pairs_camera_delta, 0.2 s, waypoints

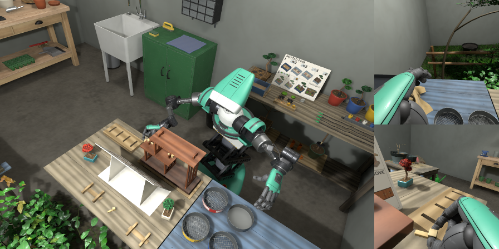R -278 101 1619, -45 86 23, -89 -46 -1, 2, tips 15 34 124, 16 58 125, 6 44 65, -9 39 59, -20 38 54. L 293 293 1049, -62 57 54, 17 -57 80, 96, tips 15 31 112, 21 -124 112, 4 -124 114, -12 -125 109, -29 -121 88. Base. Camera 2112, 9 -72 -69

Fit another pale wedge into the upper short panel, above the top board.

R: position x=+5 y=-47 z=-30 rotation rx=+0.8 ry=-6.8 rz=-6.6 grip=-2 thumb thumb_x=+1 thumb_y=+11 thumb_z=-4 index index_x=+2 index_y=-10 index_z=-4 middle middle_x=+0 middle_y=+0 middle_z=+0 ring ring_x=+0 ring_y=+0 ring_z=+0 little little_x=+1 little_y=+0 little_z=+0 | L: position x=+0 y=+0 z=+0 thumb thumb_x=+0 thumb_y=+0 thumb_z=+0 index index_x=+0 index_y=+0 index_z=+0 middle middle_x=+0 middle_y=+0 middle_z=+0 ring ring_x=+0 ring_y=+0 ring_z=+0 little little_x=-1 little_y=+0 little_z=+0
